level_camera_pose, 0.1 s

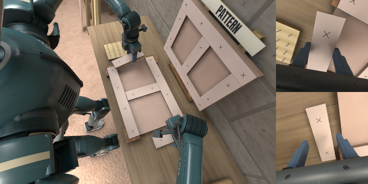R 169 573 73, 0 100 1, -34 -1 94, 61. L -8 567 487, 1 100 0, 52 -1 -86, 49. Base. Camera 646, 4 90 43, 100 -5 0
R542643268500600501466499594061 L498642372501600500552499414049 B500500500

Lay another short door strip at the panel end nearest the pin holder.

L500644369496600498539500408038
